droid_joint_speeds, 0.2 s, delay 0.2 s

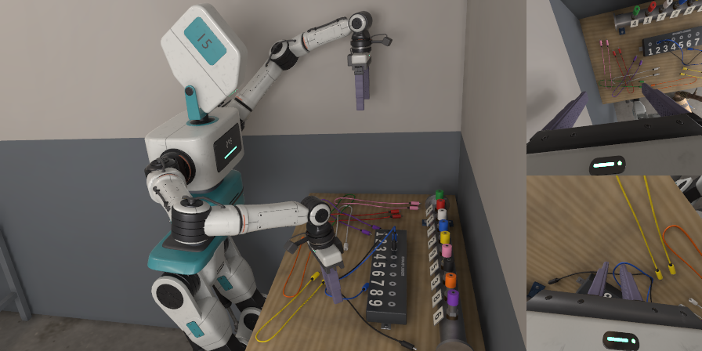R joints 94 53 -104 97 -90 70 10, 511 -271 860, 12 8 -99, -55 84 0, 27. L joints 141 28 -134 52 133 -106 13, 517 323 1216, 0 0 -100, 0 -100 0, 128. Torso joints 343. Base. Camera 746 -1303 1659, -33 86 -39, 94 31 -11

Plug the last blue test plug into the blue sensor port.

[-0.06, -0.07, 0.19, -0.18, 0.24, -0.11, -1.05, 0.79, -0.01, 0.00, 0.00, -0.01, 0.00, 0.00, -0.01, 0.00, 0.000, 0.000, 0.000, 0.00]
